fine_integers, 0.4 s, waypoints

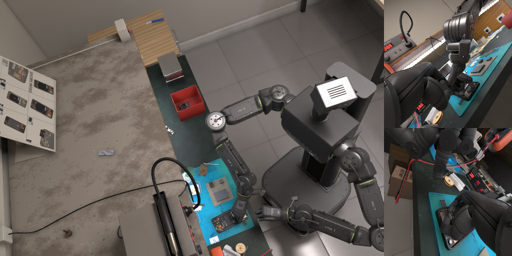R 514 27 5, 7 4 -100, 88 47 8, 5, tips 14 27 88, 15 52 90, 5 36 62, -8 34 55, -18 33 50. L 465 80 82, 43 -45 -79, -54 57 -62, 0, tips 18 -37 68, 15 -38 104, 5 -37 63, -8 -34 56, -19 -32 50. Base. Camera 789 431 1657, -20 -48 -85, -78 61 -16
51412,2666,492,15916,26596,1047,454,1439,2711,8816,1508,5207,8981,542,3643,6246,-808,3391,5522,-1784,3293,5002,46505,8005,8243,-10254,25618,-8866,0,1772,-3676,6770,1472,-3846,10403,498,-3688,6261,-821,-3353,5556,-1858,-3226,5038,0,0,0

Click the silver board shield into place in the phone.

51392,2668,367,15932,26627,886,20,1489,2977,8914,1529,4856,8996,545,3649,5774,-808,3390,5224,-1740,3296,4760,46720,8035,8140,-10268,25634,-8862,0,1815,-3706,6765,1469,-3844,10426,498,-3691,6264,-821,-3358,5554,-1857,-3227,5030,2,7,1
